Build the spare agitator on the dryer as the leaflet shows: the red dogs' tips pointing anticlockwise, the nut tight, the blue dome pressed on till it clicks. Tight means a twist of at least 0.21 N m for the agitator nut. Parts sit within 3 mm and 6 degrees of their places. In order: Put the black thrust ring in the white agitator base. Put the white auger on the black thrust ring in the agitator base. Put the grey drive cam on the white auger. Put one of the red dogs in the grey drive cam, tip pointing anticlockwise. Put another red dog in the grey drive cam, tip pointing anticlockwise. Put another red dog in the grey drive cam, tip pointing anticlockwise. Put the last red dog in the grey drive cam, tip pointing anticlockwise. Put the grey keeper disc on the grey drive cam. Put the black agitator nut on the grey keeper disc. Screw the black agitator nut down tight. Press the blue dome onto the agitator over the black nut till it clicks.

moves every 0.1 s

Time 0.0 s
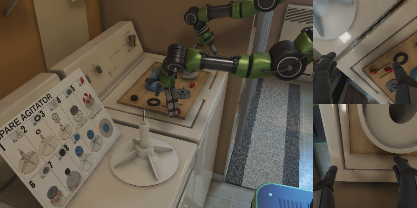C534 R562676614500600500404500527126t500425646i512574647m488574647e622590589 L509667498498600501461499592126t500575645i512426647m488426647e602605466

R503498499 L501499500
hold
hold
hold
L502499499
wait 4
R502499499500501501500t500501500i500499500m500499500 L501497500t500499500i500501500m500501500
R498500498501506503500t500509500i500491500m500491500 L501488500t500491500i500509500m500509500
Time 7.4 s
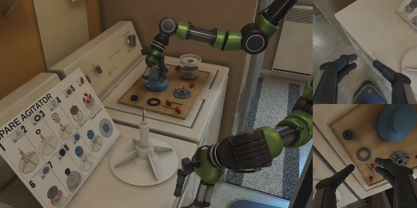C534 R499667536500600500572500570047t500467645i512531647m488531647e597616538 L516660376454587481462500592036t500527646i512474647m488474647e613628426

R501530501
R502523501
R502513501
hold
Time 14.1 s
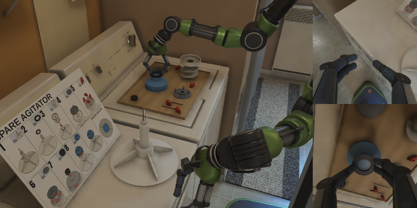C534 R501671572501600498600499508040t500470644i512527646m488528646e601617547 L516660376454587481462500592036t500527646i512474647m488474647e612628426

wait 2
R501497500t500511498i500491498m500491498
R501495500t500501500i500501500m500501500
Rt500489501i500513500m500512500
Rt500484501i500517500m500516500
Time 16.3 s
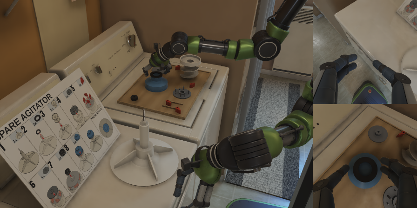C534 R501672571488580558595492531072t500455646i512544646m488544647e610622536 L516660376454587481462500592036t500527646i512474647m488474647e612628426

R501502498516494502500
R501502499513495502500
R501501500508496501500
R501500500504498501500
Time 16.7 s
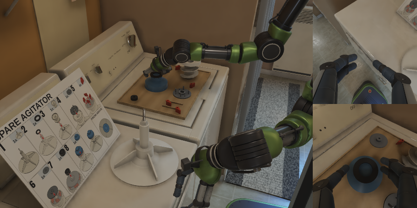C534 R500673571483571568593488535072t500455646i512544646m488544647e612623535 L516660376454587481462500592036t500527646i512474647m488474647e612628426

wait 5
R502500501
hold
hold
hold
Rt500504500i500496500m500496500
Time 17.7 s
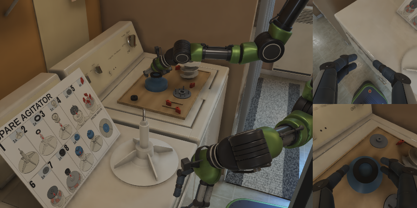C534 R500673571483571569593488535072t500455646i512544646m488544647e613623535 L516660376454587481462500592036t500527646i512474647m488474647e612628426

Rt500512500i500488500m500488500
Ri500488500m500488500
Rt500502500i500498500m500499500
Rt500504499i500498500m500497499
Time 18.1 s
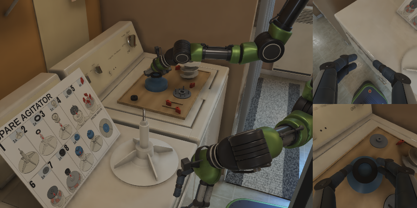C534 R500673571483571569593488535057t500462646i512535647m488537647e613623535 L516660376454587481462500592036t500527646i512474647m488474647e612628426

Rt500507498i500496499m500494499
Rt500509498m500493499
Rt500509499i500494499m500491499
Ri500495500m500489499
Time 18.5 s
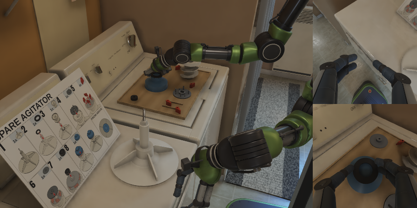C534 R500673571483571569593488535050t500466645i512530646m488537647e613623535 L516660376454587481462500592036t500527646i512474647m488474647e612628426

hold
Rm500488498
hold
hold
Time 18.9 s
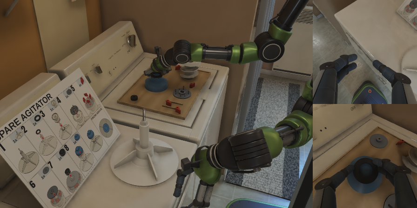C534 R500673571483571569593488535049t500466645i512527646m488537647e613623535 L516660376454587481462500592036t500527646i512474647m488474647e612628426

R501489501
R502478499499499500500
R502470489491493500500
R502468476482486501500
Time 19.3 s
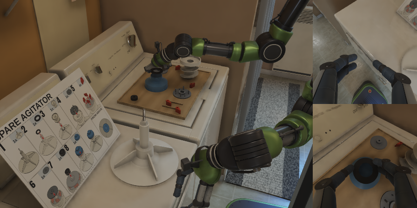C534 R501666569480575564591490540049t500466645i512527646m488537647e614624535 L516660376454587481462500592036t500527646i512474647m488474647e612628426

R500469461474477502500
R499470450471470503500
R498472440474466503500
R497472435479465504500
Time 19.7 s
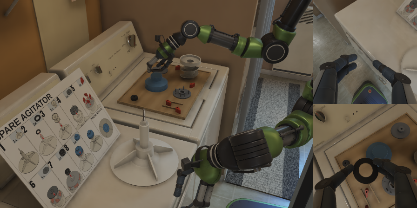C534 R499657551461588528572510569049t500466645i512527646m488537647e618625536 L516660376454587481462500592036t500527646i512474647m488474647e612628426

R496474431486466503500
R495475429491468503500
R495476428496469503500
R495477428499470503500
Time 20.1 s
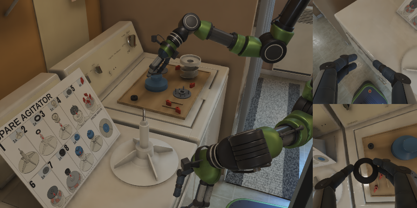C534 R497648526452588503541519589049t500466645i512527646m488537647e615624535 L516660376454587481462500592036t500527646i512474647m488474647e612628426

R496477428501471503500
R496477428503472503500
R496478428504472504500
R496479428505472505500
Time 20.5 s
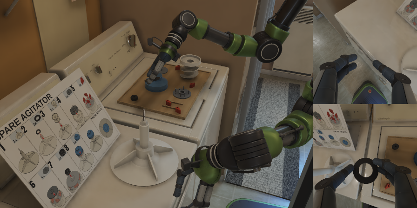C534 R495641500450586490508516598049t500466645i512527646m488537647e608622531 L516660376454587481462500592036t500527646i512474647m488474647e612628426

R496478428505473506500
R496478428506474507500
R496478429507474509500
R497479429507474511500
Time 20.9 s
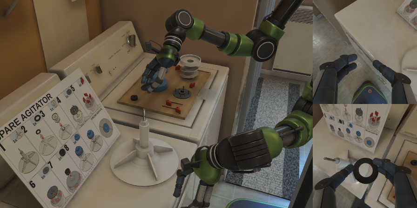C534 R493633475447583481475507597049t500466645i512527646m488537647e599617523 L516660376454587481462500592036t500527646i512474647m488474647e612628426

R497480432506476513500
R498482436505478515500
R499485444504481515500
R500490454504484514500
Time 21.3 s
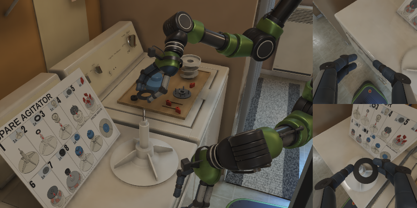C534 R491628452440574471451494587049t500466645i512527646m488537647e593612514 L516660376454587481462500592036t500527646i512474647m488474647e613628426

R500498469503490510500
R501506484502494506500
R501506494
hold
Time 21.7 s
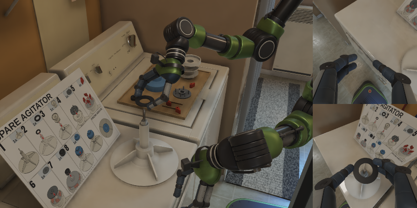C534 R490629446437571469446488583049t500466645i512527646m488537647e593611511 L516660376454587481462500592036t500527646i512474647m488474647e613628426

hold
R502499501499500500500
hold
hold
hold
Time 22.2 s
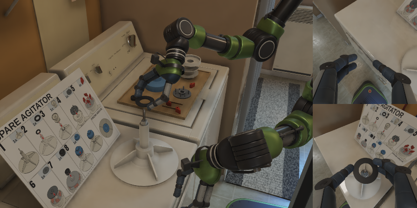C534 R491629446437571468446489583049t500466645i512527646m488537647e593611511 L516660376454587481462500592036t500527646i512474647m488474647e613628426

R501509500501500500500
R500519500
R500528499501500500500
R500532499501500500500
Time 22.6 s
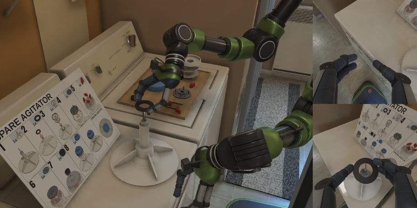C534 R490634446437571469446488583049t500466645i512527646m488537647e593612511 L516660376454587481462500592036t500527646i512474647m488474647e613628426

R501534500
R501535500501500500500
R501535501
R501535501
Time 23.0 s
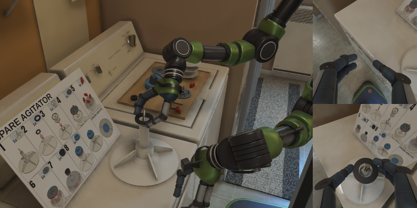C534 R490647445437572470446487583049t500466645i512527646m488537647e595612512 L516660376454587481462500592036t500527646i512474647m488474647e613628426

R501535501
R502534501
R502534500
R502534501
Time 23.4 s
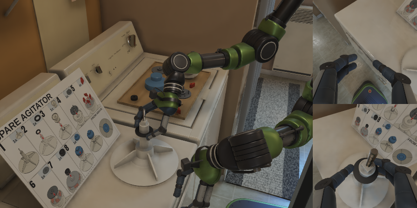C534 R490660445437572470446487583049t500466645i512527646m488537647e595612512 L516660376454587481462500592036t500527646i512474647m488474647e613628426

R501534501
R501532501
R502526501
R502519501
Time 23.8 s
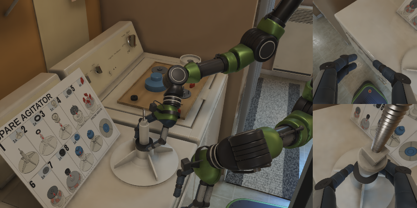C534 R490671445437572470446487583049t500466645i512527646m488537647e593611511 L516660376454587481462500592036t500527646i512474647m488474647e613628426

R502510501
hold
hold
hold
Rt500503500m500494500
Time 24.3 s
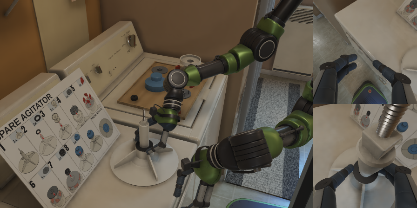C534 R490674445437571470446487583049t500466645i512527646m488537647e593611511 L516660376454587481462500592036t500527646i512474647m488474647e613628426

Rt500499500m500499500
Rt500498500i500502500m500501500
Rt500497500i500503500m500503500
Rt500497500i500505500m500504500
Rt500494500i500511500m500507500
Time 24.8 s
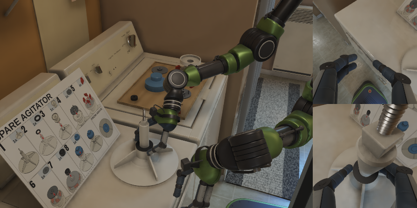C534 R490674445437572470446487583056t500462645i512530646m488541647e593611511 L516660376454587481462500592036t500527646i512474647m488474647e613628426

Ri500511501m500504500
Rm500499500
Ri500505500
Ri500502500
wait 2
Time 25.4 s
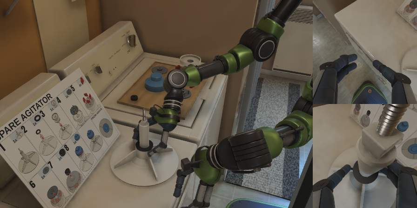C534 R490674445437572470446487583066t500458645i512541647m488541647e593611511 L516660376454587481462500592036t500527646i512474647m488474647e613628426

R507492503t500492500i500509500m500508500
R514484507t500483500i500517500m500516500
R521477510t500477500i500523500m500524500
R525474514t500481500i500519500
